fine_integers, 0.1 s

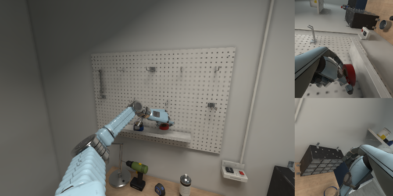R 614 46 1489, 0 0 -100, 100 0 0, 108, tips 16 23 126, 25 155 127, 7 155 127, -11 156 122, -28 156 103. L 477 681 1371, 37 60 -71, -85 53 0, 29, tips 17 -52 128, 16 -125 128, 7 -69 77, -10 -63 59, -22 -63 51. Camera 53 84 1709, 45 87 -22, 89 -46 0
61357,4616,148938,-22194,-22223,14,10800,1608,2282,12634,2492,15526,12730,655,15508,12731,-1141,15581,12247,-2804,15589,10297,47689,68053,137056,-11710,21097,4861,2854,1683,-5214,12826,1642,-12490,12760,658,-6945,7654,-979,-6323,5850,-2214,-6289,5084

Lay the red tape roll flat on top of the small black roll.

61380,4597,148927,-22219,-22216,5,10800,1608,2282,12634,2492,15526,12730,655,15507,12731,-1141,15580,12247,-2804,15589,10297,43859,71434,138153,-12682,20650,5263,1354,1685,-6819,12739,1829,-10296,12557,714,-6849,7282,-964,-6465,5785,-2134,-6258,5086
